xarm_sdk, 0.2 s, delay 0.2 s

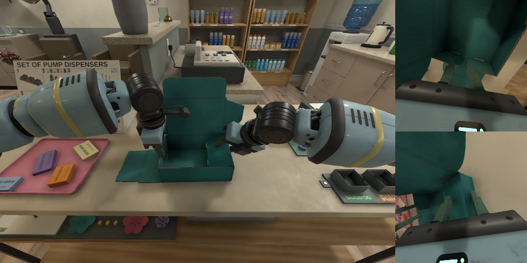R 601 -91 868, 48 38 -79, 1 -91 -42, 45. L 585 119 875, 17 0 -99, -98 -3 -17, 31. Base. Camera 228 1 1226, 78 0 -62, 0 -100 0
right.set_servo_cartesian([601.1, -91.0, 868.2, -152.0, -26.0, -12.3])
right.set_gripper_position(352)
left.set_servo_cartesian([585.1, 118.6, 874.8, -170.1, -0.4, -88.4])
left.set_gripper_position(238)
base.move(0.0, 0.0, 0.0)

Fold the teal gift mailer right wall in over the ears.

right.set_servo_cartesian([602.1, -91.2, 849.8, -163.7, -27.9, -6.9])
right.set_gripper_position(284)
left.set_servo_cartesian([584.3, 119.6, 867.8, -170.7, -0.1, -88.5])
left.set_gripper_position(243)
